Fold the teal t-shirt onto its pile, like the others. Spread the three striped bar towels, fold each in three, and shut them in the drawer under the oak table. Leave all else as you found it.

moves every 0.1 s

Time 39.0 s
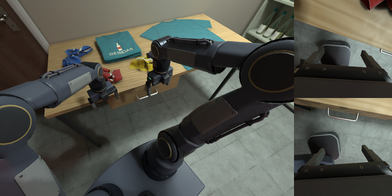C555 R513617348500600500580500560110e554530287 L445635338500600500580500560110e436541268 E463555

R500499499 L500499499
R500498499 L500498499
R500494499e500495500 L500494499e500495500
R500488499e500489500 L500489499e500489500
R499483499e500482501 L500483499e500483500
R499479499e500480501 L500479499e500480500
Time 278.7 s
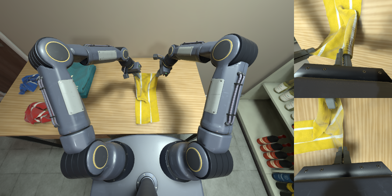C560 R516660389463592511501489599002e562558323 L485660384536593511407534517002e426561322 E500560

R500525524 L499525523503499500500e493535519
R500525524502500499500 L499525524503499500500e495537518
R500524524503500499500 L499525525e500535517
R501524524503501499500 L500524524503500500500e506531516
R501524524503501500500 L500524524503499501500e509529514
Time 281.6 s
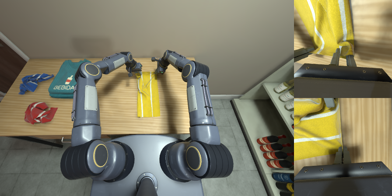C560 R516689419465592519502481598002e552599340 L483687415534592519406530518018e433601338 E500560

L499497498
L499496499
L499497499
L499496499
L498494498
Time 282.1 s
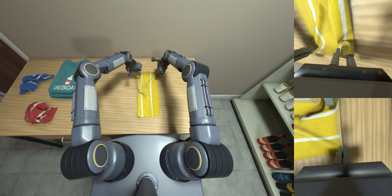C560 R516689419465592519502481598002e552599340 L483686415534592519406530518018e433600338 E500560

L497490498
L495484497
L494480496
L493477496
L493477496500499500503
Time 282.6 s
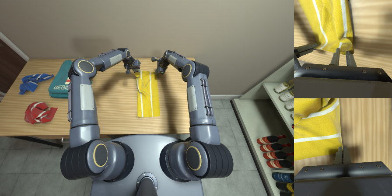C560 R516689419465592519502481598002e552599340 L481678414534592519406530518018e429594336 E500560

L492477496498496500500
L492478496496493501507
L492479496494490502500
L493480495493488503511
L492481496493486504500
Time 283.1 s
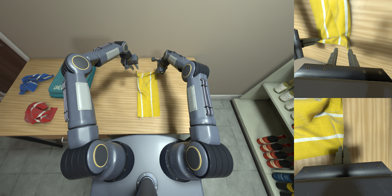C560 R516689419465592519502481598002e552599340 L476668412529594517404529503030e429586334 E500560

L493482495493486504504
L493484495493487503500
L495486496493489502500
L495490497495491502500
L497493497497494502500
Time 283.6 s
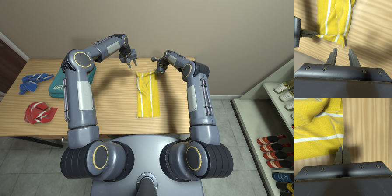C560 R516689419465592519502481598002e552599340 L473660411521597511405523479034e433581334 E500560

L499495497498497501500
hold
L500500499500500500500
hold
hold
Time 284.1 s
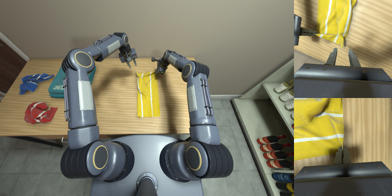C560 R516689419465592519502481598002e552599340 L473659410520597510405522476034e434581334 E500560

R500499498 B501499500
R498499496 B502498500
R497499495 B504496500
R495499493 B506495501
R495499491 B508493501
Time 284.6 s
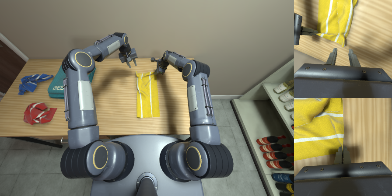C560 R515689418465592519503481598002e552597340 L473659411520597510405522476034e434581334 E500560

R493499490 L500499499 B509492501
R492499488 B510491501
R492499488501501500500 B511490501
R491499487 B512490501
R491499487 B512489501
